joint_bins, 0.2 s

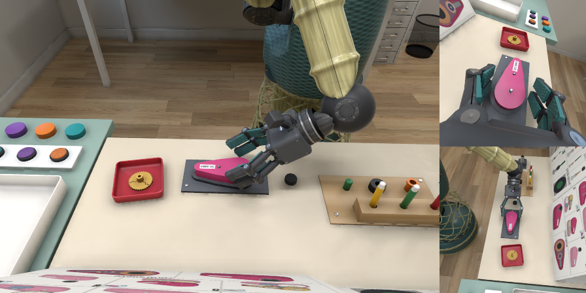R joints 141 4 24 106 109 79 144, 729 -224 849, 10 -79 -61, -99 -13 0, 76. Torso joints 394. Camera 1164 -184 1311, -71 -12 -69, -17 99 -1

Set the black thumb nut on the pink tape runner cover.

129 128 128 128 129 129 127 173 128
